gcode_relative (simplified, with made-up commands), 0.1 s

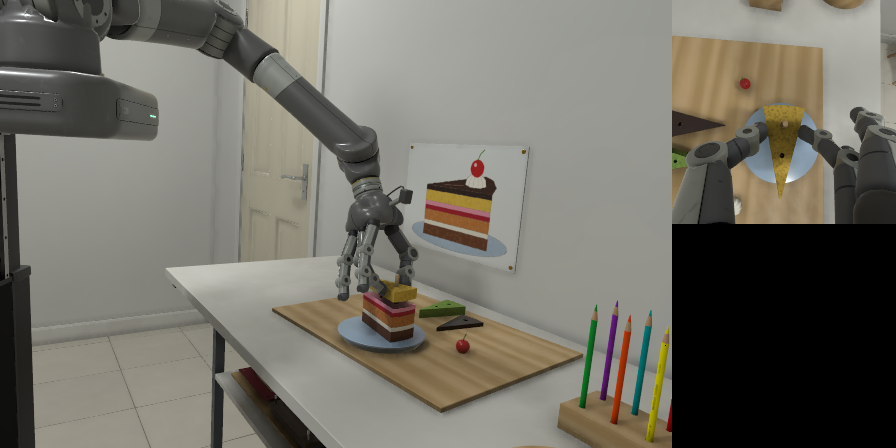R 591 147 126, 24 -43 -87, -85 -53 3, 37, tips 0 -33 175, 30 95 176, 0 28 178, -30 94 176. Base. Camera 403 -747 365, 8 99 -15, 100 -8 6

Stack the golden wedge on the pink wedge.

G91 G1 X0.0 Y0.1 Z-3.1 A0.0 B0.0 C0.0 S22.3
